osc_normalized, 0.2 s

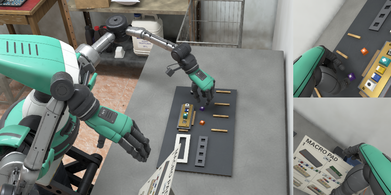R 469 -279 387, 0 0 -100, 100 0 0, 96, tips 15 -12 123, 21 106 124, 4 106 125, -13 107 122, -28 104 102. L 584 288 52, 1 0 -100, -90 43 0, 11, tips 15 -29 124, 15 -65 125, 7 -43 74, -10 -40 66, -22 -39 60. Base. Camera 743 -859 1077, -25 72 -65, 97 24 -10

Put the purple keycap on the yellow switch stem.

[0.000, 0.000, 0.000, 0.000, 0.000, 0.000, -1.00, 0.000, 0.000, 0.000, 0.000, 0.000, 0.000, 0.000, 0.000, 0.000, 0.000, 0.000, 0.000, 0.000, 0.000, 0.000, -0.005, -0.002, -0.069, 0.000, 0.000, 0.000, 0.77, 0.000, 0.000, 0.000, 0.000, 0.000, 0.000, 0.000, 0.000, 0.000, 0.000, 0.000, 0.000, 0.000, 0.000, 0.000, 0.000, 0.000, 0.000]
